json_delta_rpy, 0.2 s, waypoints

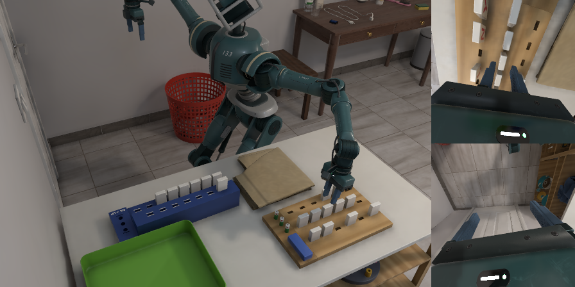R 381 -293 417, 0 0 -100, 0 100 0, 110. L 168 758 118, 12 -2 -99, -13 -99 0, 32. Base. Camera 1084 1366 1141, -45 -65 -61, -82 57 0

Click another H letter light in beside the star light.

{"right": {"position": {"x": 0.1, "y": -0.1, "z": -0.1}}, "left": {"position": {"x": 0.0, "y": 0.0, "z": -17.0}, "rotation": {"roll": 0.1, "pitch": 0.0, "yaw": 0.0}}}
